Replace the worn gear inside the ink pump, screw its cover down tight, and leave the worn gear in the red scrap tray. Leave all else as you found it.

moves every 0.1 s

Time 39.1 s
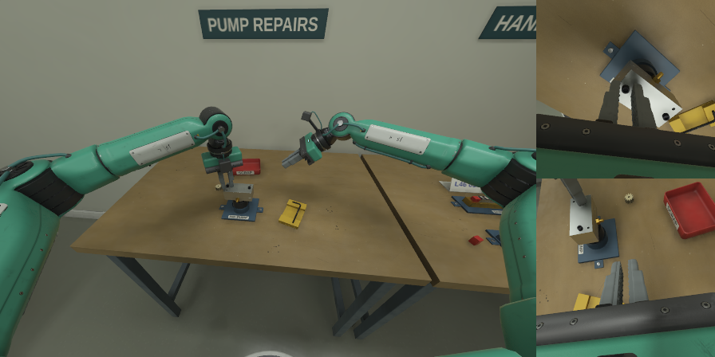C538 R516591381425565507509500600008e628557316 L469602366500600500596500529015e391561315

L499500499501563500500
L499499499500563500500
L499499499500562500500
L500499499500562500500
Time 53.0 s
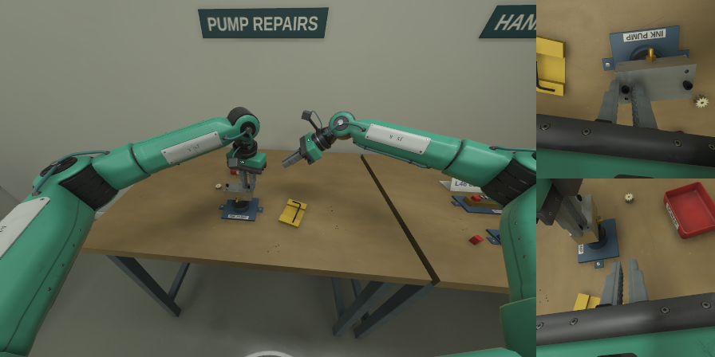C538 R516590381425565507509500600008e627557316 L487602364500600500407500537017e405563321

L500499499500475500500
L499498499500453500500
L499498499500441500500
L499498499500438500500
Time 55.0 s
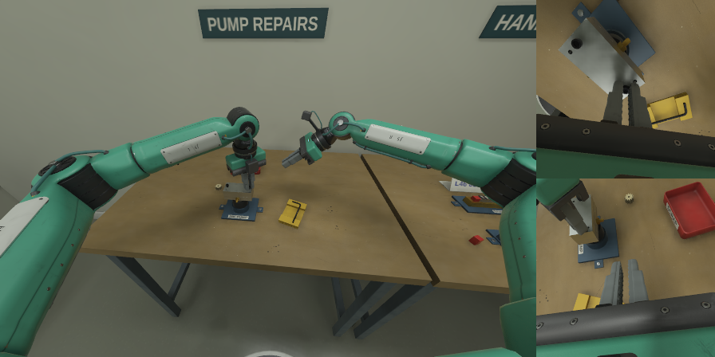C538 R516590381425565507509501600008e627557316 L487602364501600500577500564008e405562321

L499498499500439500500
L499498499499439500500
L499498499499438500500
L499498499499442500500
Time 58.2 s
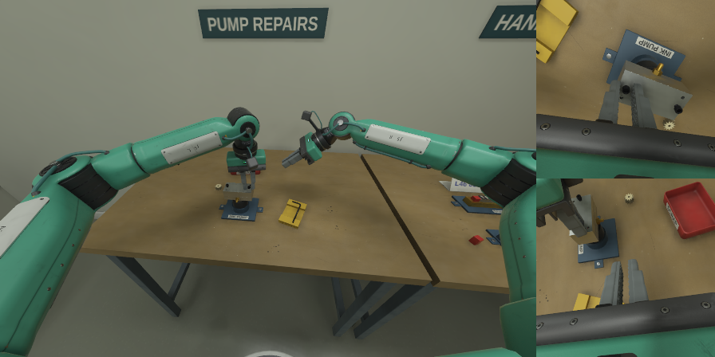C538 R516590381425565507509500600008e627557316 L487602364500600500400500500015e405562321

L499499499500558500500
L499499499500538500500
L499499499500515500500
hold
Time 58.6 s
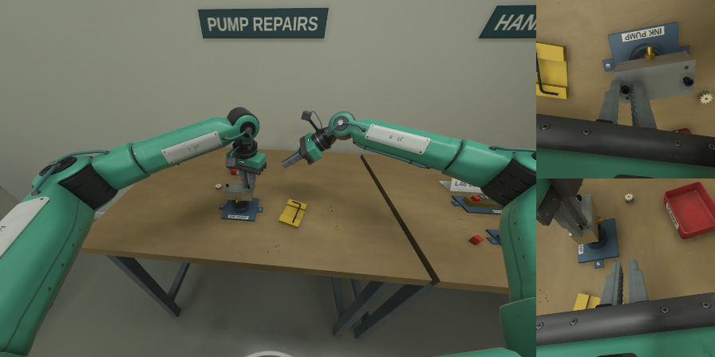C538 R516590381425565507509500600008e627557316 L487602364500600500410500544015e405562321

hold
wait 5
L499499498500475500485
L499499498500450500500
L499499498500438500500
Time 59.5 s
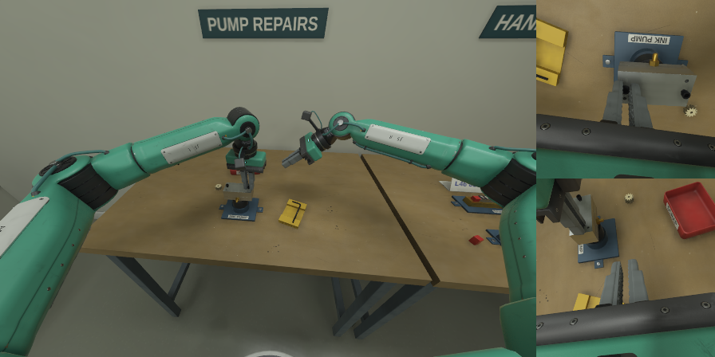C538 R516591381425565507509501600008e627557316 L487602364500600500401500511009e405562321

L499499499500438500500
L499499499499438500500
L499499499499438500500
L499499499500437500500
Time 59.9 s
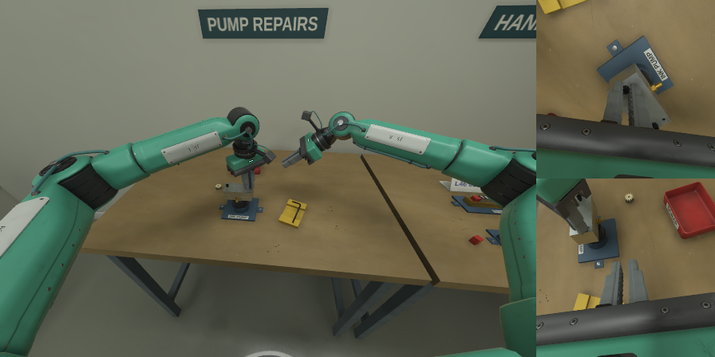C538 R516590381425565507509500600008e627557316 L487602364500600500429500429008e405562321

L499499499500438500500
L499499498500438500500
L499499498499437500500
L499499498499437500500
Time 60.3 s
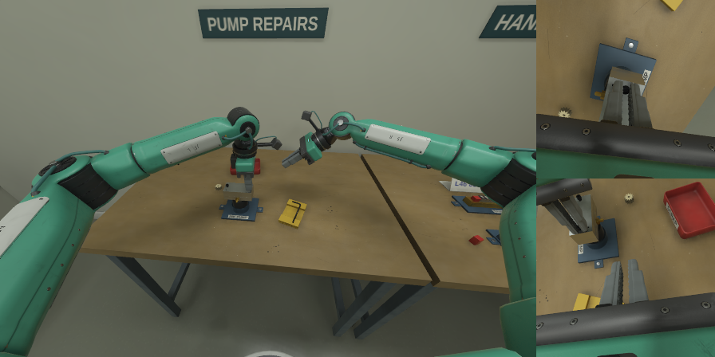C538 R516591381425565507509501600008e627557316 L487602364500600500511500401008e405562321

L499499498499438500500
L499499498500438500500
L499499498499438500500
L499499498499437500500
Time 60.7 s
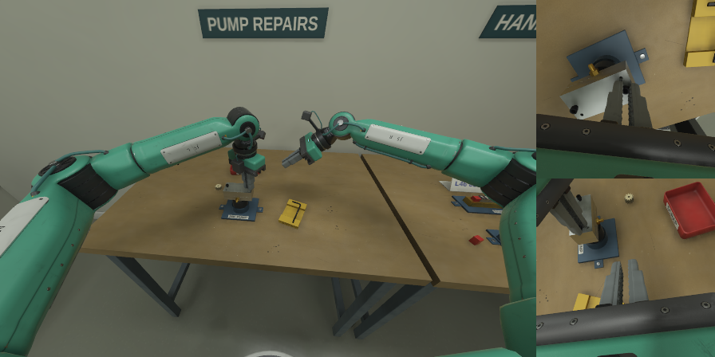C538 R516591381425565507509501600008e627557316 L487602364500600500584500447008e405562321

L499499498499437500500
L499499498499438500500
L499499498499438500500
L499499498499438500500
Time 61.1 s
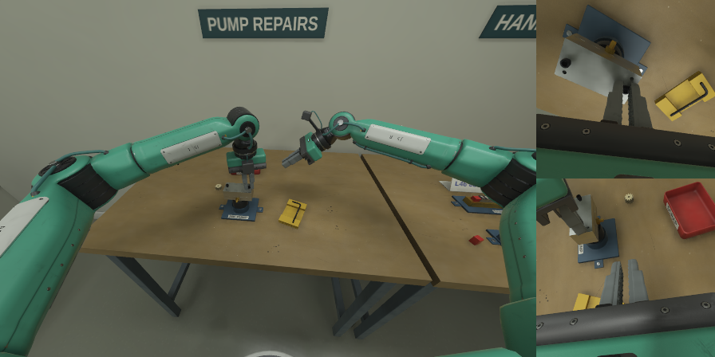C538 R516590381425565507509501600008e627557316 L487602364500600500594500533008e405562321

L499499498499438500500
L499499498499438500500
L499499498499437500500
L499499498499437500500
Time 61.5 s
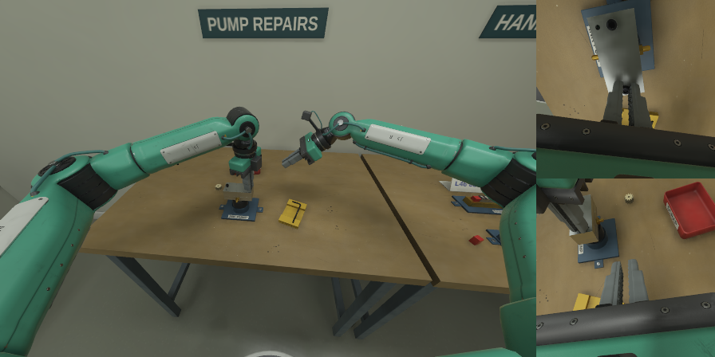C538 R516590381425565507509500600008e627557316 L487602364501600500533500594008e405562321

L499499498499442500500
L499499498499463500500
L499499498499485500500
hold
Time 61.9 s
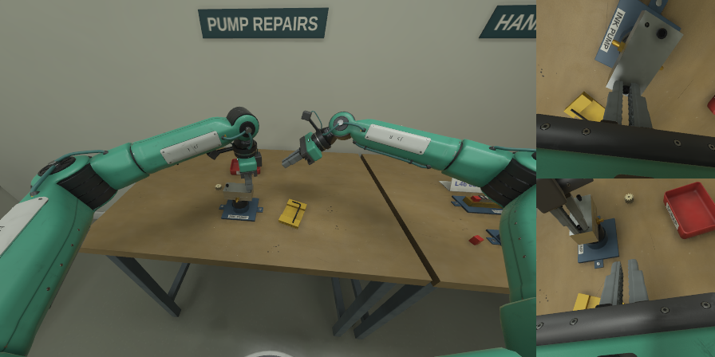C538 R516591381425565507509501600008e627557316 L487602364500600500478500598008e404562321

hold
L499499498500526500510
L499499498500551500507
L499499499500562500500
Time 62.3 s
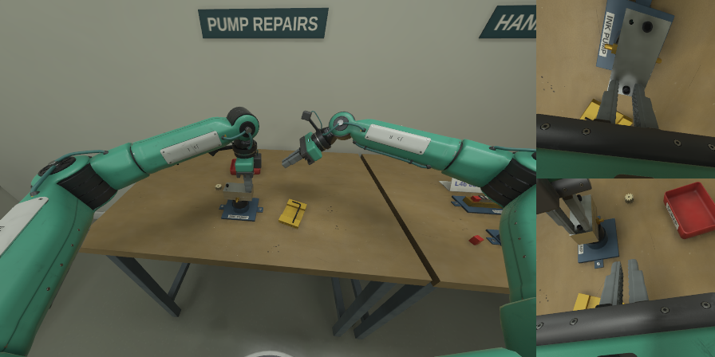C538 R516590381425565507509500600008e628557316 L487602364500600500512500599018e405562321

L500499500501562500500
L500499499501562500500
L499499498501562500500
L499499499501563500500
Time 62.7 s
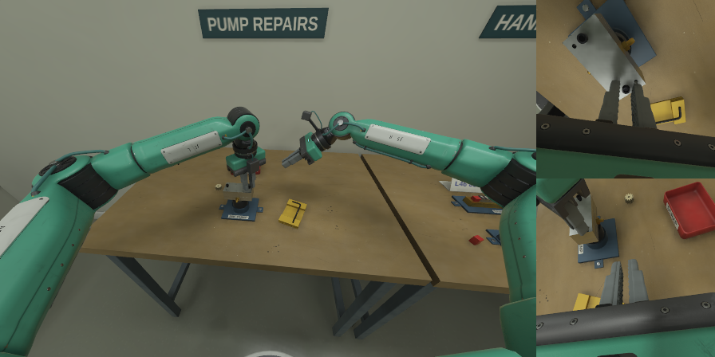C538 R516591381425565507509500600008e627557316 L487602364500600500585500553015e405562321

L499499499501563500500
L499499499500562500500
L499499499500562500500
L500500499501562500500
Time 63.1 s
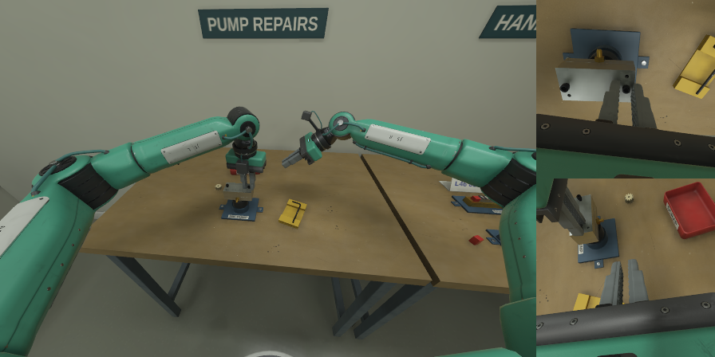C538 R516590381425565507509500600008e627557316 L487602364500600500594500466015e405562321

L500500499501562499500
L499499499500563500500
L499499499500562500500
L499499499501563500500
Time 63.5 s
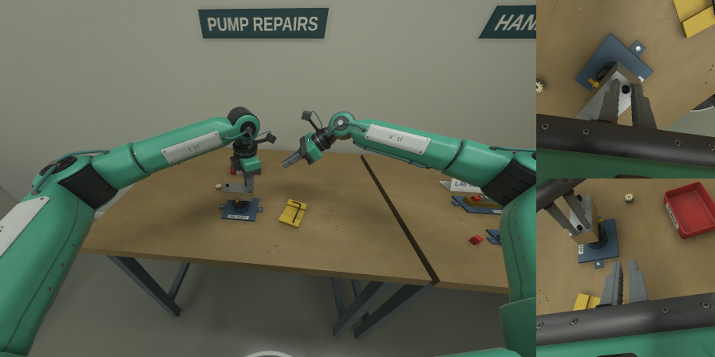C538 R516590381425565507509500600008e628557316 L487602364500600500533500405015e405562321

L499499499501562499500
L499499499500562500500
L499499499500562500500
L500499499501562500500
